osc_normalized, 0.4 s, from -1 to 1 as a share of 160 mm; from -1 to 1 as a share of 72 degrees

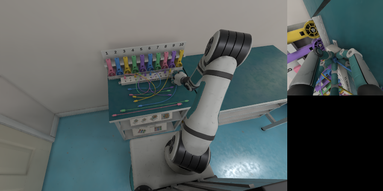R 647 -190 35, 84 10 -53, -28 92 -27, 16, tips 0 -17 144, 16 -4 143, 9 12 143, -10 11 143, -14 -5 143. Base. Head -10 56. Camera 12 173 756, 55 -10 -83, -17 -99 0

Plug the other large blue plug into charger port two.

[0.000, 0.005, 0.022, 0.000, 0.000, 0.000, 1.00, 0.000, 0.027, -0.011, -0.035, 0.007, -0.016, -0.020, -0.031, -0.014, 0.018, -0.028, -0.015, 0.030, 0.009, -0.013, 0.000, 0.000, 0.000, 0.000, 0.000]
